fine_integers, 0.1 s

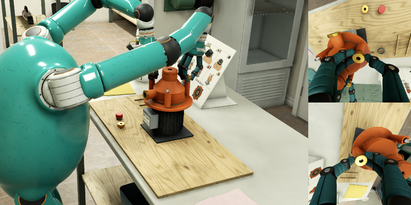R 543 -44 233, -20 -1 -98, -94 -29 19, 22, tips 0 -20 145, 12 19 147, -12 20 147. L 421 27 233, 10 -16 -98, 26 96 -13, 22, tips 0 20 145, 12 -19 147, -12 -19 147. Base. Camera -228 -1359 813, 39 82 -42, 91 -42 4
54341,-4418,23318,24120,-17931,-2291,2249,0,-1990,14495,1151,1905,14670,-1152,2032,14675,42094,2707,23346,3780,29918,-2290,2212,0,1988,14535,1152,-1944,14659,-1151,-1924,14669,0,0,0

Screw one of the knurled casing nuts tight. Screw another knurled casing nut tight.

54426,-4474,23318,19492,-22522,-1782,648,0,-1190,14195,1152,1227,14485,-1152,1132,14375,42179,2657,23345,10069,28144,-1765,573,0,1211,14287,1152,-1328,14498,-1152,-1321,14496,1,3,1
